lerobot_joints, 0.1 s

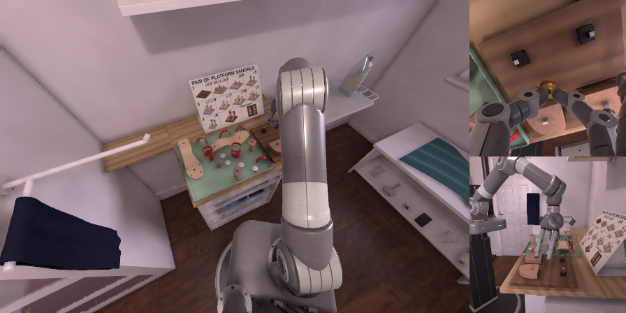R joints -17 45 -22 76 -4 74 51, 710 39 104, -1 0 -100, 20 -98 0, 4, tips 0 -11 175, 30 101 174, 0 16 178, -30 94 176. Torso joints 814. Camera 12 167 757, 56 9 -82, 15 -99 0
{"j1.pos": -17.0, "j2.pos": 44.9, "j3.pos": -21.7, "j4.pos": 76.4, "j5.pos": -3.6, "j6.pos": 73.9, "j7.pos": 51.0, "grip.pos": 3, "thumb_x.pos": 0.0, "thumb_y.pos": -11.1, "thumb_z.pos": 175.1, "index_x.pos": 30.3, "index_y.pos": 100.5, "index_z.pos": 174.4, "middle_x.pos": 0.0, "middle_y.pos": 16.4, "middle_z.pos": 177.9, "ring_x.pos": -30.3, "ring_y.pos": 94.0, "ring_z.pos": 175.9, "t1.pos": 813.7}

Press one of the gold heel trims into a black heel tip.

{"j1.pos": -10.9, "j2.pos": 52.1, "j3.pos": -18.2, "j4.pos": 63.1, "j5.pos": -7.0, "j6.pos": 79.3, "j7.pos": 36.9, "grip.pos": 0, "thumb_x.pos": 0.0, "thumb_y.pos": -3.3, "thumb_z.pos": 171.5, "index_x.pos": 30.3, "index_y.pos": 100.2, "index_z.pos": 174.5, "middle_x.pos": 0.0, "middle_y.pos": 1.4, "middle_z.pos": 172.0, "ring_x.pos": -30.3, "ring_y.pos": 94.0, "ring_z.pos": 175.8, "t1.pos": 813.8}
